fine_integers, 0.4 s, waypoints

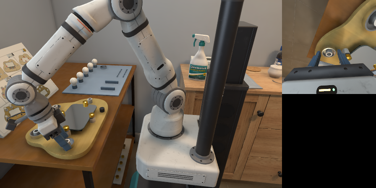R 402 241 822, -29 -19 -94, 57 -82 -1, 56. Base. Camera 80 702 1261, 12 -88 -46, -99 -13 0
40152,24065,82229,28653,8933,-5113,5633,0,0,0

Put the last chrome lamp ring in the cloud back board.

40700,19916,87846,28679,8958,-5203,6033,-15,2,0
